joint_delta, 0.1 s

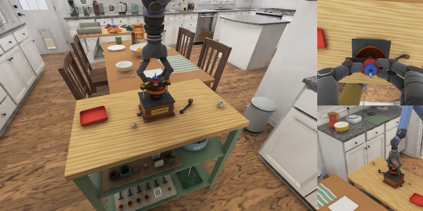R joints 145 4 -147 101 -31 46 -103, 763 -16 189, -1 0 -100, 28 -96 0, 30, tips 0 -27 158, 15 24 160, -15 27 160. Torso joints 497. Base. Head -3 38. Camera 143 -6 525, 79 -3 -62, -4 -100 0

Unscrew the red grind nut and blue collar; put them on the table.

R503497497502505500264485t500517492i500487494m500484494 T501 B500500500 E501500
